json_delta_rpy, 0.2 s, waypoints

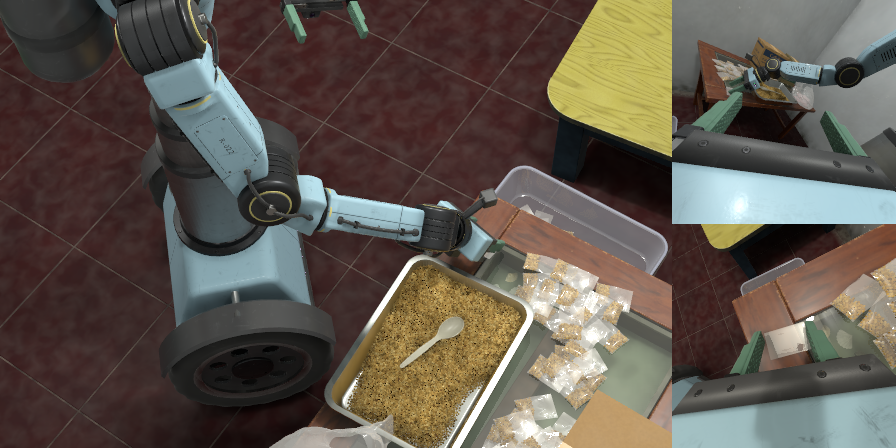R 469 -252 24, 52 33 -79, 53 -85 0, 58. L 268 74 256, 16 -98 -7, -92 -18 35, 110. Camera 153 -1272 1734, 3 54 -84, 98 -17 -8

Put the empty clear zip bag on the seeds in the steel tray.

{"right": {"position": {"x": 3.0, "y": 1.4, "z": -1.7}, "rotation": {"roll": -0.2, "pitch": -0.1, "yaw": 0.0}, "grip": 0.48}}
